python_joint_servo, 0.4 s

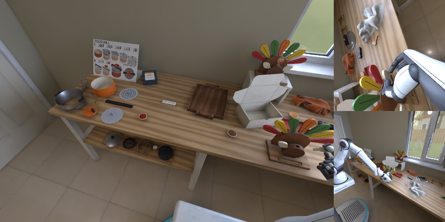R joints 56 30 110 71 37 9, 577 -435 944, 92 29 -27, -6 -56 -82, 14, tips 25 41 155, 25 89 157, 9 64 89, -14 61 80, -31 59 73. Torso joints 532. Base. Camera 18 176 1600, 66 19 -72, 28 -96 0
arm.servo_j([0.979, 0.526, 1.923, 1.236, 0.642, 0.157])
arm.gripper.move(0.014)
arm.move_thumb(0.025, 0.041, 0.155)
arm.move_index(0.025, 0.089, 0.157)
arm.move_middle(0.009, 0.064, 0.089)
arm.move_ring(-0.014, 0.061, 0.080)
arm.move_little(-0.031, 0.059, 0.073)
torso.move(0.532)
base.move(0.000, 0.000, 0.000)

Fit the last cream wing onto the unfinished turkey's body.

arm.servo_j([0.966, 0.535, 1.944, 1.274, 0.618, 0.137])
arm.gripper.move(0.000)
arm.move_thumb(0.026, 0.055, 0.149)
arm.move_index(0.027, 0.075, 0.151)
arm.move_ring(-0.014, 0.062, 0.079)
arm.move_little(-0.030, 0.059, 0.073)
